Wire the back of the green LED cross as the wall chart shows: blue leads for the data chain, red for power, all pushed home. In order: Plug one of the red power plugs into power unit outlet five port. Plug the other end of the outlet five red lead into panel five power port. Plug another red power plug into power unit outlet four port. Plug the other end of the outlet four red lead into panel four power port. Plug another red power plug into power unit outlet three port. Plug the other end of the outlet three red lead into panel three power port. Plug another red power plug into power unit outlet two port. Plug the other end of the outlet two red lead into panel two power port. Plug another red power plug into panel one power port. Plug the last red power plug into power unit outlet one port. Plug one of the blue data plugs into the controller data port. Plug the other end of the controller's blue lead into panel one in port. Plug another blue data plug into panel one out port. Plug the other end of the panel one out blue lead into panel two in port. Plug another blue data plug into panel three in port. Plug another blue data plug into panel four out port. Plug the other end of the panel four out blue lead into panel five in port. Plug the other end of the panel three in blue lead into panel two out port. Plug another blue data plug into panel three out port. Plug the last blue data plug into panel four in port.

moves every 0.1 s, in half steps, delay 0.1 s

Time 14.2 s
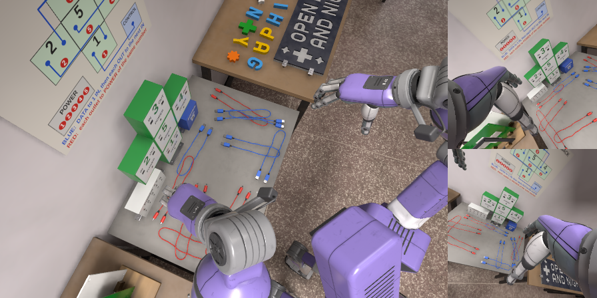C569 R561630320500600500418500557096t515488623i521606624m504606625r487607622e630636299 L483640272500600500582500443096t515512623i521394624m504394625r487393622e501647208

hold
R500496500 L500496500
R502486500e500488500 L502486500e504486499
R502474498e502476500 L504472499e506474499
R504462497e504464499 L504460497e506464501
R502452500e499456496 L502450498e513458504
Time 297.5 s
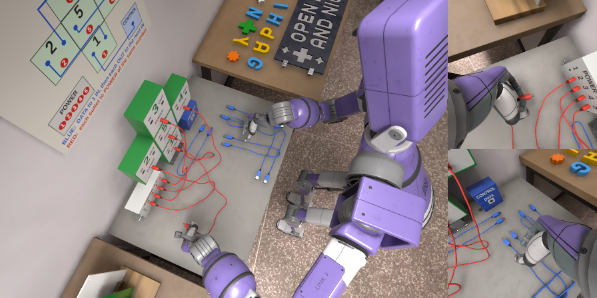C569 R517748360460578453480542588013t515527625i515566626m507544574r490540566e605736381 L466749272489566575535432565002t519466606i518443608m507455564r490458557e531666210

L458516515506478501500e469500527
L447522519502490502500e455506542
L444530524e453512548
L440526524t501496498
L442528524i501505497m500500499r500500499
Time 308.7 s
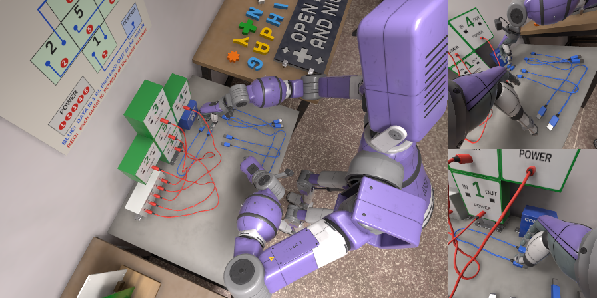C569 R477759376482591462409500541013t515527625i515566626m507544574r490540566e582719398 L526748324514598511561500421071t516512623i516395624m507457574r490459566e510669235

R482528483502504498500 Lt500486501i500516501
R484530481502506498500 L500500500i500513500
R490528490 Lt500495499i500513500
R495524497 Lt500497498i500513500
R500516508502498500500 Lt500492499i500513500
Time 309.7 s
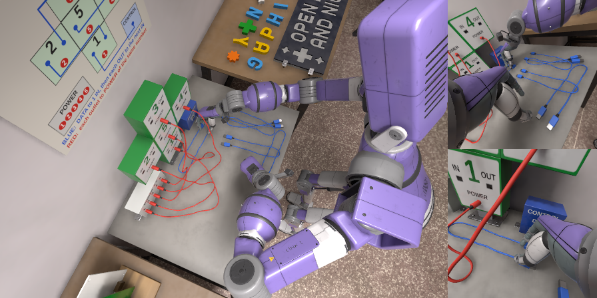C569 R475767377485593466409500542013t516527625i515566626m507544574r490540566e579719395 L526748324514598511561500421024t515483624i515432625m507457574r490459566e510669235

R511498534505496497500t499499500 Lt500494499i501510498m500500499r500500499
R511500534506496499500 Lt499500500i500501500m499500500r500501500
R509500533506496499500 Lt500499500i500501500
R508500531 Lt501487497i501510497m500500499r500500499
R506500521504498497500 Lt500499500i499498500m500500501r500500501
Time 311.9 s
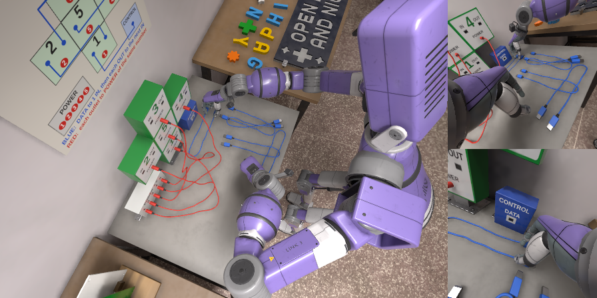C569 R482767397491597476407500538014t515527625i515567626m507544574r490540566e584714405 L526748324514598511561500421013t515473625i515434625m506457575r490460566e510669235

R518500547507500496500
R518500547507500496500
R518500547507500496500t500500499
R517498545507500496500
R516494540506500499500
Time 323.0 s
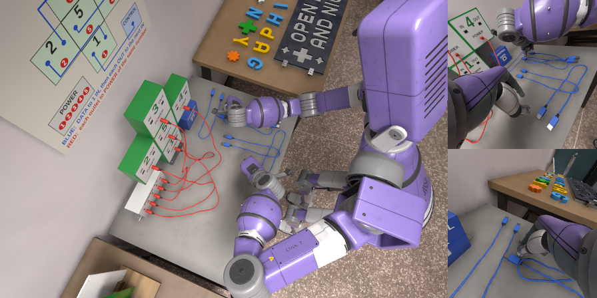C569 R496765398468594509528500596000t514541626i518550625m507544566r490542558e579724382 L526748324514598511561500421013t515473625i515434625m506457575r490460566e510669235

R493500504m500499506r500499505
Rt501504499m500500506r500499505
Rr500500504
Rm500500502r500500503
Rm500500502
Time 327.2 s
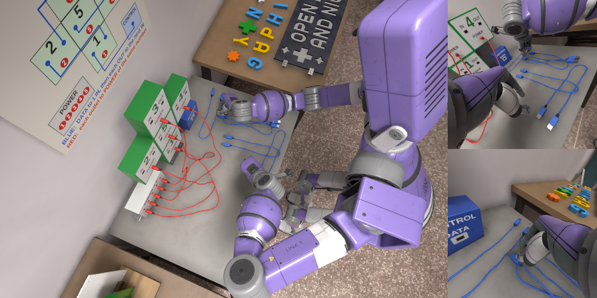C569 R495762397470595499495500600007t515531623i516563626m507544574r490540566e583724389 L526748324514598511561500421013t515473625i515434625m506457575r490460566e510669235

R501490494499462494500
R501490494501462496500t500501500
R503490493501460496500
R503492493501460496500
R501494494501462496500t500501500e517486533
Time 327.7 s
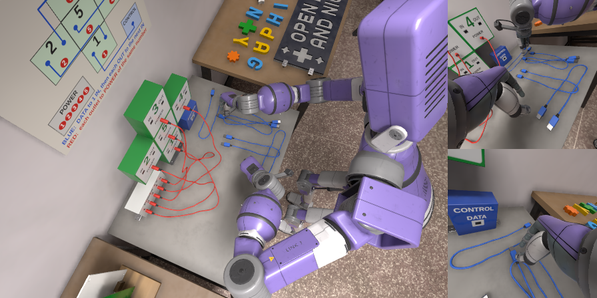C569 R495759395477597490460500592006t515532624i516562626m507544574r490540566e588723397 L526748324514598511561500421013t515473625i515434625m506457575r490460566e510669235

R501498494502462498500
R501502496502460498500
R501504494500460498500
R499504494500462498500
R499504496502462498500
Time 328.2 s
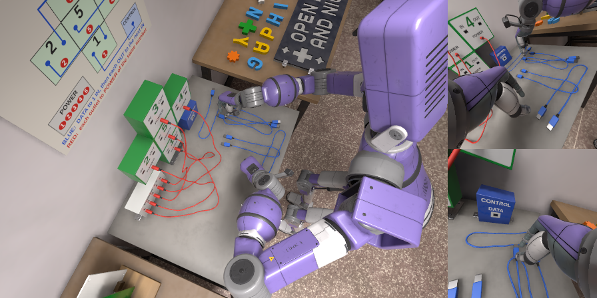C569 R496760393485598485431500572005t515533624i516562626m507544574r490540566e593720404 L526748324514598511561500421013t515473625i515434625m506457575r490460566e510669235

R499504496502462500500
R499502494502462500500
R501502494502460498500e503478526
R501502494502460498500
R501504496502462500500
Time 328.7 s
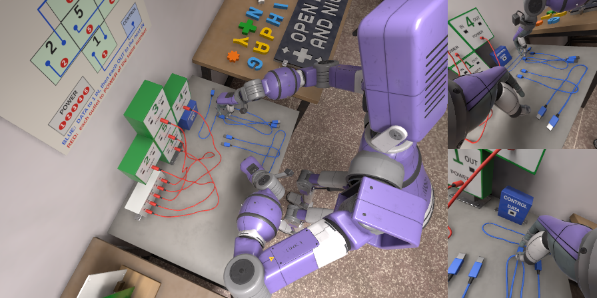C569 R496761391492598483410501543005t515533624i516562626m507544574r490540566e595715410 L526748324514598511561500421013t515473625i515434625m506457575r490460566e510669235

R499504494502462500500
R499504494502462500500
R499504494502462500500
R501504494502460500500
R501502494502460500500
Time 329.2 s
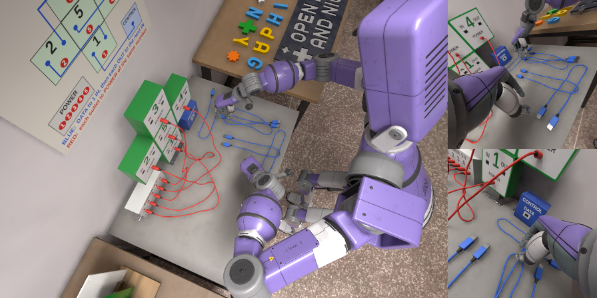C569 R496762390499599484400500509005t515533624i516562626m507544574r490540566e594711414 L526748324514598511561500421013t515473625i515434625m506457575r490460566e510669235

R501504494502460502500
R501504494502464502500
R501508494502466500500
R499512494502472500500
R499520496500478500500
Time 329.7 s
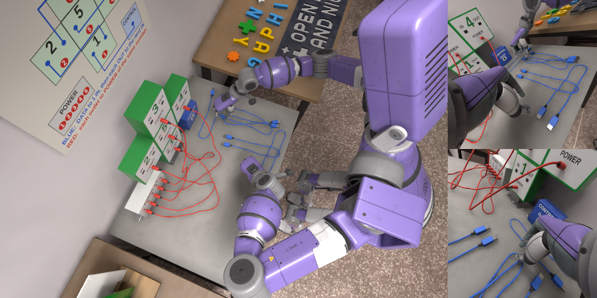C569 R497763388504599486403500476005t515533624i516562626m507544574r490540566e591707416 L526748324514598511561500421013t515473625i515434625m506457575r490460566e510669235

R500522500500484500500
R500522500500490500500
R500520500
R500518500500498500500
R500512500
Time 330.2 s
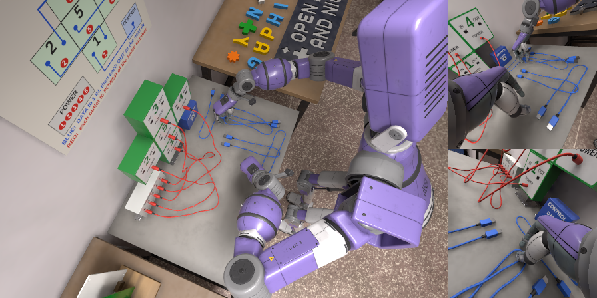C569 R497769388505599487406500466005t515533624i516562626m507544574r490540566e588708414 L526748324514598511561500421013t515473625i515434625m506457575r490460566e510669235

Ri499499500e498496502
Rt500501500
Rt501506499i500495499m500500499r500500499
Rt501510497i501491497m500500497r500500497
hold
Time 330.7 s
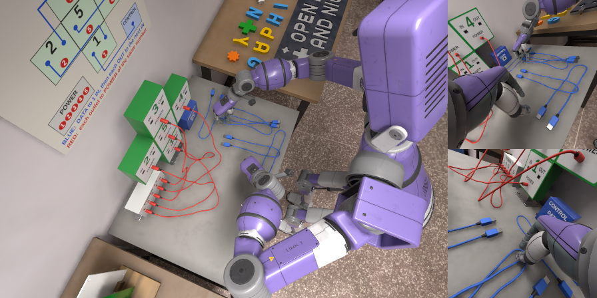C569 R496769388505599487406500466002t515534624i516559625m507544573r490540565e588708414 L526748324514598511561500421013t515473625i515434625m506457575r490460566e510669235

Ri501495498m500500497r500500497
Rm500500497r500500497
R500500500m500500497
Rm500500497r500500497
Rm500500497r500501497
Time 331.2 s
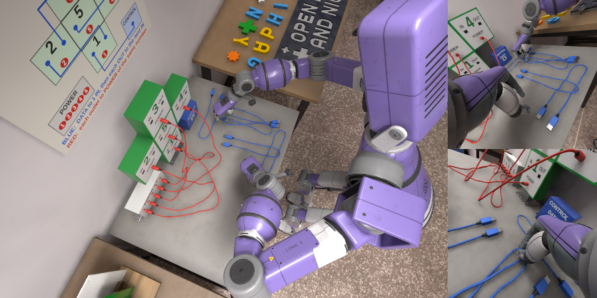C569 R497770388505599487406500466000t515539623i517555624m507544569r490540560e588708414 L526748324514598511561500421013t515473625i515434625m506457575r490460566e510669235

R500492500m500500497
R498484500m500500497r500501498
R498478500t500502500i500498500m500500497r500501498
R498476500t500500501i500501501m500500499r500501499
R498480502t500499501m500500501r500500501
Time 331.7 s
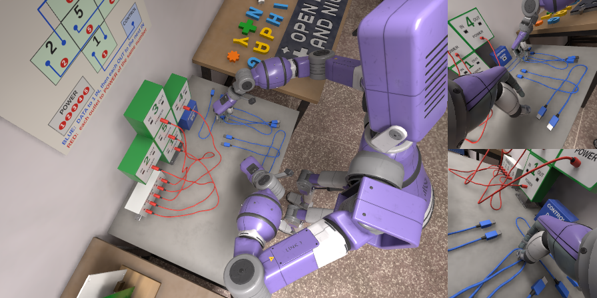C569 R496766388505599487406500466000t515539623i516555624m507544564r490542557e588707415 L526748324514598511561500421013t515473625i515434625m506457575r490460566e510669235

R500486500t500501500i500499500m500500503r500500503
Rr500499503
R500498500
Rm499500501
Rr500500501
R498500500
R489500504m500500501
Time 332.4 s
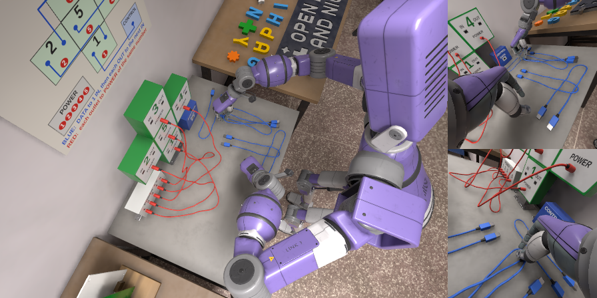C569 R496764388505599487406500466000t515538624i516556625m506544567r490541560e588706416 L526748324514598511561500421013t515473625i515434625m506457575r490460566e510669235

R480498510500498500500
R469498517500496500500
R463500520500496500500
R460502522500496500500
R462504522500496500500t500503499i500498499
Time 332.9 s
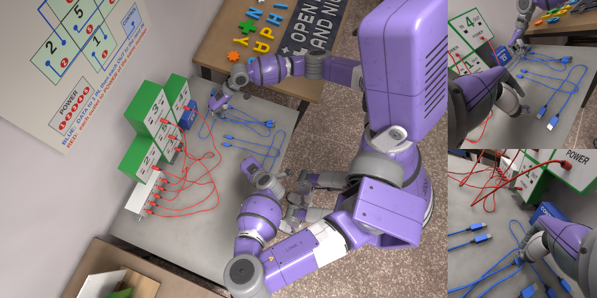C569 R490764391506599487407500464000t515538624i516556625m506544568r490541560e582705413 L526748324514598511561500421013t515473625i515434625m506457575r490460566e510669235

R465506519500496502500i500497499m500500499r500500499
R471510516t500504499i500496499m500500498r500500498
R478512513t501505499i501496499m500500497r500501498
R487516507502500500500t501506498i501495498r500501498
R493514504t501505499i501496499m500501498r500501498
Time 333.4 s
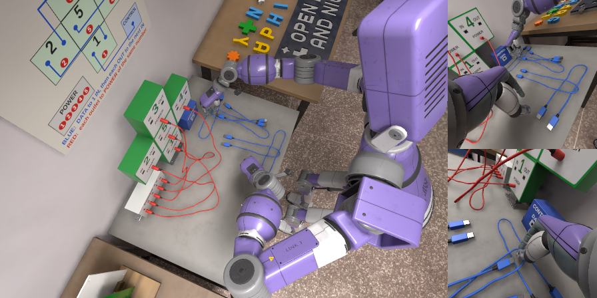C569 R482766396506599486408500461000t515539624i516555625m506544566r490542559e572703406 L526748324514598511561500421013t515473625i515434625m506457575r490460566e510669235

R496510501t500502500i500498500m500500499r500500499
Ri500499500m500500501r500499501
Ri500498499m500499502r500499502
R500500500t500503499i500497499m500500503r500499502
Rm500500502r500500502
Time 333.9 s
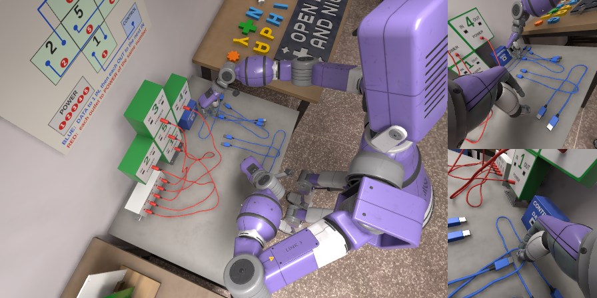C569 R481768396506599487408500461000t515539624i516556625m506544566r490542558e570703404 L526748324514598511561500421013t515473625i515434625m506457575r490460566e510669235

hold
R502502498500502500500t500500499i500500499m500500502r500500502
R505502493500504500500t500495500i499505500m500500502r500499504
R505504493500504500500t500491501i499509501m500501504r500499505
R503502495500504500500t500491501i499508501m500500502r500499504
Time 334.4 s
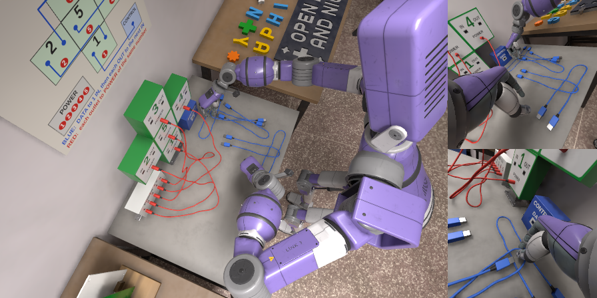C569 R481768395506599487407500463000t515538624i516556624m506544569r490541562e571703404 L526748324514598511561500421013t515473625i515434625m506457575r490460566e510669235

R502502498m500500502
Rt500498500m500500502r500500501
R502492500500502500500
R502480500500504500500m500500501
R504468501500508500500m500499501
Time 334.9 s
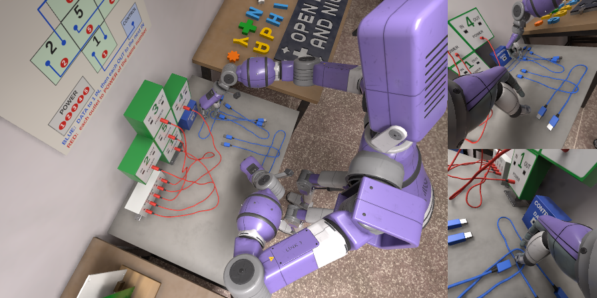C569 R482768395505599487406500465010t515529624i515564625m507545573r490540566e572704405 L526748324514598511561500421013t515473625i515434625m506457575r490460566e510669235

R509460504500512500500
R523460514500522500500e541488543
R537464521498532500500e557490552
R546468525498536500500
R548470525500536498500
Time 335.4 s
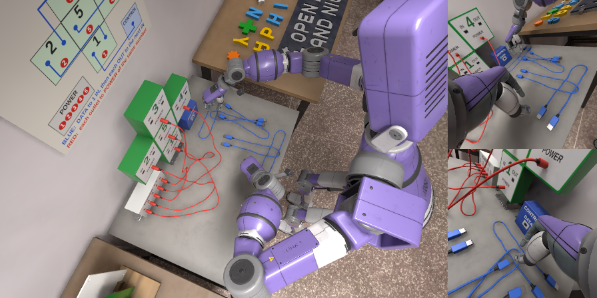C569 R486758397503599487402500481010t515529624i515564625m507544574r490540566e582702415 L526748324514598511561500421013t515473625i515434625m506457575r490460566e510669235

R546468525500538498500
R546470525500538500500
R544472524500534500500
R537476521498528500500
R521486512498518498500
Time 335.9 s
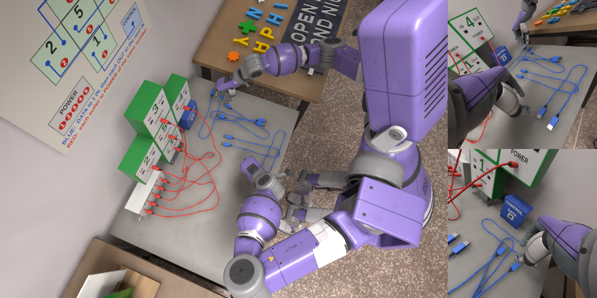C569 R498751404498599487401500513010t515529624i515564625m507544574r490540566e597700423 L526748324514598511561500421013t515473625i515434625m506457575r490460566e510669235

hold
hold
R500500500
R502500502502498500500t500498500i500502500 L500500502498502502500
R504502509506486501500 L495498517495510505500
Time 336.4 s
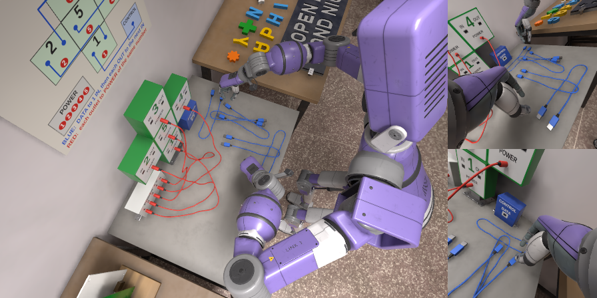C569 R501749405498599486402501521010t515529624i515564625m507544574r490540566e599700424 L526748324514598511561500421013t515473625i515434625m506457575r490460566e510669235

R506506517509472502500 L489496535492520510500
R510508529513458504500 L481496555489530516500
R513508534516450507500 L479496566488538521500
R513508536516446509500 L478494572486542523500
R515510536514446509500 L479494569488540523500e481472588
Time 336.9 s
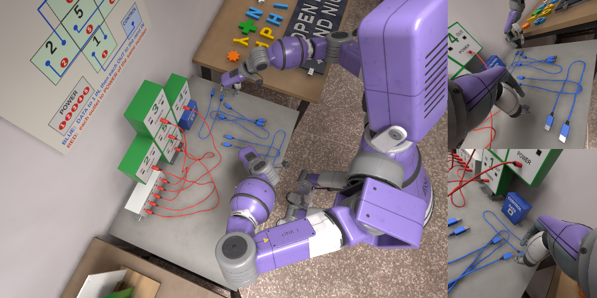C569 R503750411497600495400497493013t515527624i515566625m507544574r490540566e602697427 L522748334504600501543500410013t515473625i515434625m506457575r490460566e504664250

R513510536515446511500 L481494565490538522500e489478578
R513508532513450512500 L482494561492538522500e494476571
R509506525508462511500 L485496546496528519500e499480555
R508506519506474507500 L490498531498518513500
L495498513501510506500
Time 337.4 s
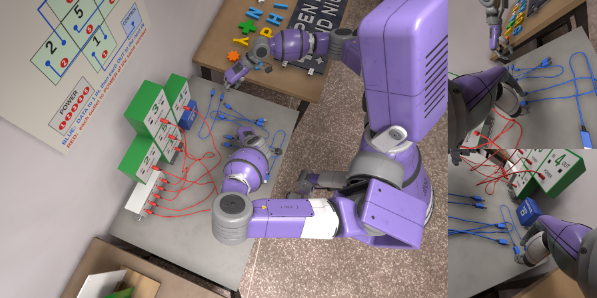C569 R506752420488599503414491450013t515527624i515566625m507544574r490540566e604695428 L516746350483598495511496401013t515473625i515434625m506457575r490460566e501657270

L499500504
L500500500500500500500
hold
hold
B500501500
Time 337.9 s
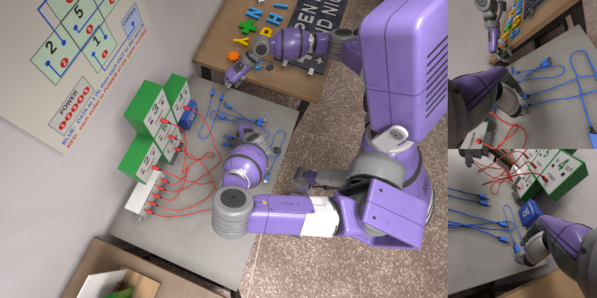C569 R506753421487599504416491446013t515527624i515566625m507544574r490540566e604695428 L515746352481598495507497400013t515473625i515434625m506457575r490460566e501656272

B500503499
B501508496
B502514493
B503520491
B504525489
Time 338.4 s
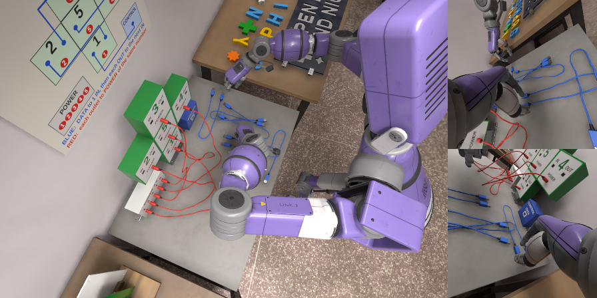C569 R506753420487599504416491447013t515527624i515566625m507544574r490540566e603695425 L514746351481598495506497400013t515473625i515434625m506457575r490460566e499657271

B505530486
B506532484
R500500500 B506535483
B506536483
B506537482
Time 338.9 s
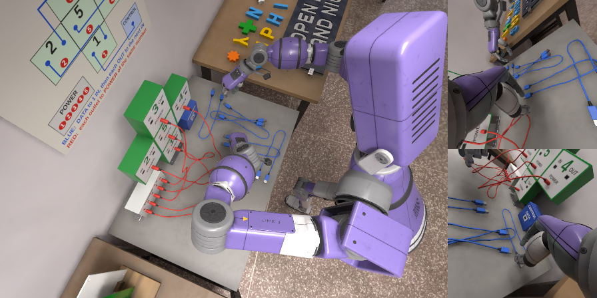C569 R503753412487599504413491451013t515527624i515566625m507544574r490540566e600695412 L507746343480598497501497400013t515473625i515434625m506457575r490460566e489657264

B506536482
B506535483
B506533484
B505529486
B504525488
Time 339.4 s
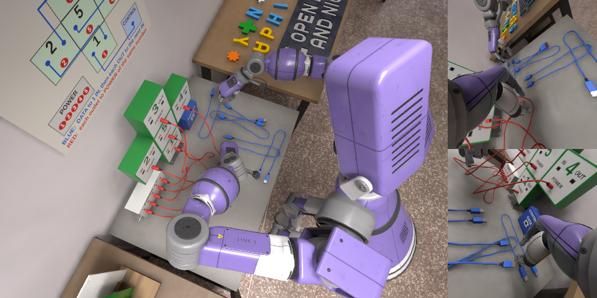C569 R499753403487599505410491457013t515527624i515566625m507544574r490540566e596695397 L499746334480598498495497400013t515473625i515434625m506457575r490460566e475657256

B503519491
B503515493
B502509495
hold
hold
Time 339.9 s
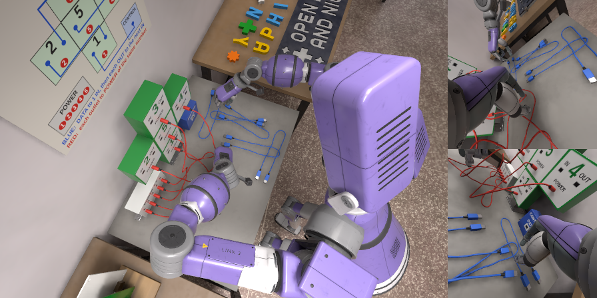C569 R496753398488599506409491460013t515527624i515566625m507544574r490540566e593695390 L494746329480598499492497400013t515473625i515434625m506457575r490460566e468657252

hold
hold
L498500498
hold
hold
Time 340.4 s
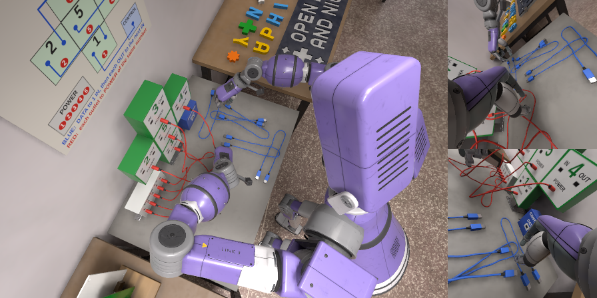C569 R496753399487599506409491460013t515527624i515566625m507544574r490540566e593695390 L494746329480598498491497400013t515473625i515434625m506457575r490460566e468657252

R506504501509494502500 L502502518502506508500
R513510502520486506500 L502506538504514518500
R521516504529478512500 L504512558507520525500
R528518507534474516500 L503514567510524529500
R530520506538470519500 L505514575513528532500
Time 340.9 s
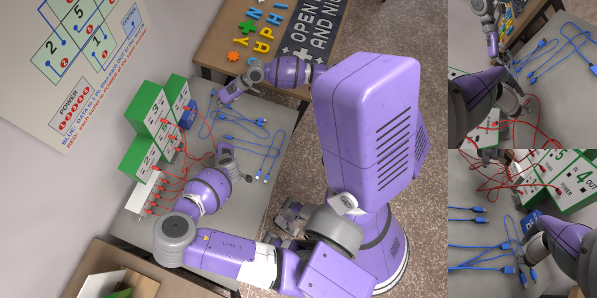C569 R498754399482597516413492451013t515527624i515566625m507544574r490540566e597695390 L494747336470595503483498401013t515473625i515434625m506457575r490460566e469659259

R530520506539470521500 L505514575515526534500e519530555
R530520506533472520500 L502514569517524531500e520532547
R528520507529474521500 L502514563516524527500e516542529
R520514506522480518500 L501510547512518520500e511544512
R513510504515486511500 L500508529509510513500e505534503
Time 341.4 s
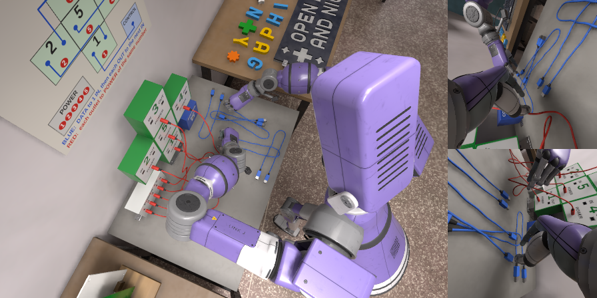C569 R505759402458583537430497429013t515527624i515566625m507544574r490540566e609696389 L494750356448582524461502408013t515473625i515434625m506457575r490460566e474667272

R505504503 L499504515e502520500
L501500504502502502500
L500498500
hold
hold
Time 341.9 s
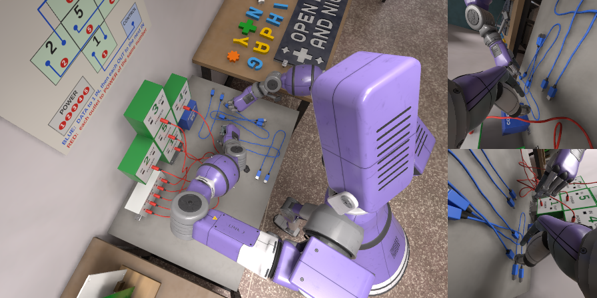C569 R507760403452578540435498424013t515527624i515566625m507544574r490540566e611697388 L494751360445578529456503410013t515473625i515434625m506457575r490460566e475672272

hold
L498500502
R500500502
hold
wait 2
R495516505502496500500
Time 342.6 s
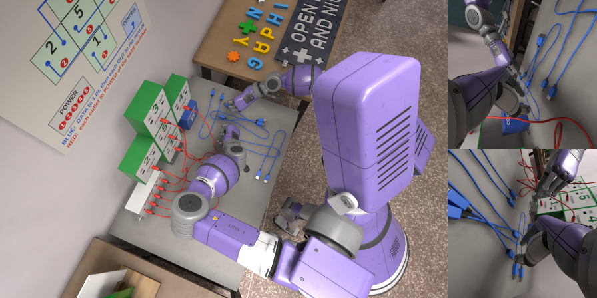C569 R507760403452578540435498424013t515527624i515566625m507544574r490540566e611697388 L494751360445578529456503410013t515473625i515434625m506457575r490460566e475672272

R488532511502490500500
R484540513500490500500 L500500500
R484538513500492500500
R490530510
R493520506
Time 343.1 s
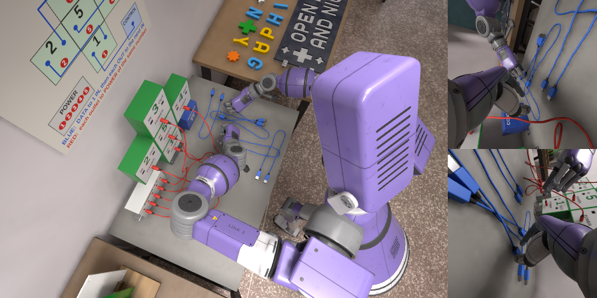C569 R504767405449578537440498420013t515527624i515566625m507544574r490540566e605703385 L494751360445578529456503410013t515473625i515434625m506457575r490460566e475672272

hold
R498504500
R500504500500500500500
hold
Rt502500500
Rt502503500i500498500
Rt501506500i500495500
hold
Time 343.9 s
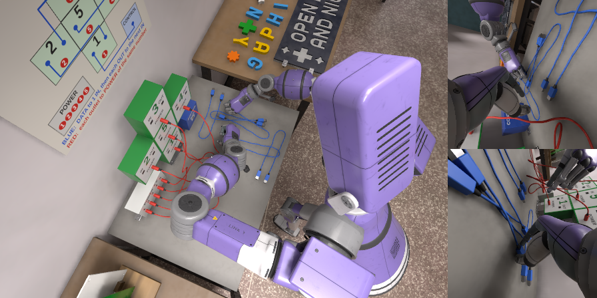C569 R503770406449578537440499420012t514528624i515566626m507544574r490540566e603705384 L494751360445578529456503410013t515473625i515434625m506457575r490460566e475672272

Rt501506500i500494500
Rt501505500i501494500
Rt501505500i501493500
Rt501501500i501492500
Rt502508498i502490497r500500499
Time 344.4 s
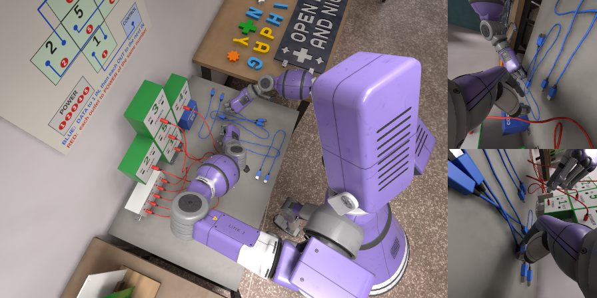C569 R502769406449578537440498420004t514534625i515561627m507544574r490540566e603705384 L494751360445578529456503410013t515473625i515434625m506457575r490460566e475672272

R500504502t502516494i503483493m500500497r500500497
Rt503523491i505477489
Ri504478490m500500497r500500497
Rt503522491i505477490m500500497r500500497
R502502500m500500497
R504488499m500500497r500500497
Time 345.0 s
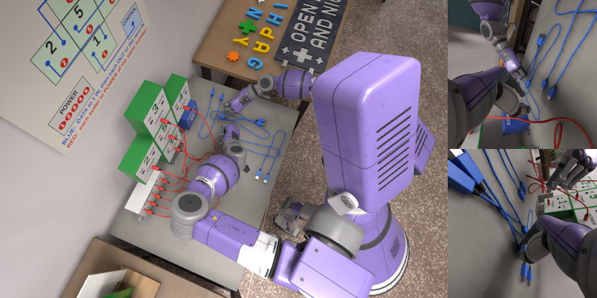C569 R502770406449578537440498420001t515535624i515559626m507544570r490540562e603705384 L494751360445578529456503410013t515473625i515434625m506457575r490460566e475672272

R506472499 L500500502
R510452500t502519493i504480492m500500497r500501497e522466518 L501502506500500502500
R520442500498498500500t501512496i502486495m500500497r500501497e531460520 L505506515e507520507
R538438507498494498500t501510497i502488496m500500497 L513514536503500505500e518546517
R557440511498490498500t502512497i502487496m500500497r500501498 L519524555504498511500e531566531
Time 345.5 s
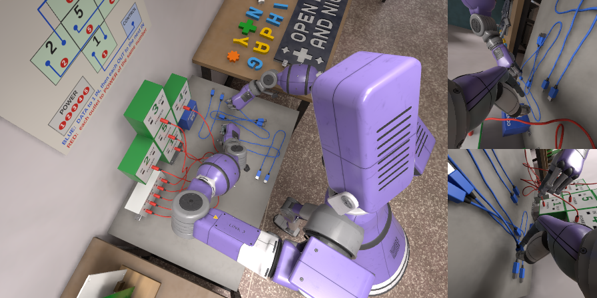C569 R505761406449578537440498420002t514535624i516559626m507544566r490541558e608699387 L494751362444577530456503410013t515473625i515434625m506457575r490460566e475673273

R571440518498488498500t502515496i503485495m500501498 L525528573505498515500
R580442523498488498500t502517494i503483494r500502499 L528532580505498515500
R578444523498488498500t502519493i502481492 L531530582507498515500
R571448520498488498500t503521492i503479491 L528530578507498515500e573560550
R556458515498490498500t503522491i504477490 L522524561506500511500e561558530
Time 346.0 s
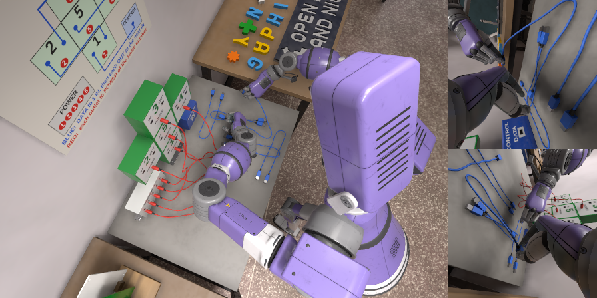C569 R523746410447579531448498415002t514535624i515559626m507545563r490543555e623686390 L500758380435569531458502409013t515473625i515434625m506457575r490460566e488688286

R537474511500494498500i504477491 L513516536504500507500e542544514
R517488505 L507508517e521526504
Rt506514495i495483493m500500499
R500500500t509508498i495488495
Rt510509498
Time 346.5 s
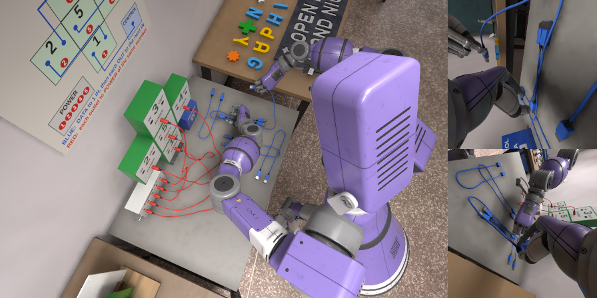C569 R532739412446580528452498412000t510537623i520559626m507545563r490544555e629679389 L503762389431564533458501409013t515473625i515434625m506457575r490460566e498697291

Ri502489497
Rt503513496i502490497
hold
Rt499512496
hold
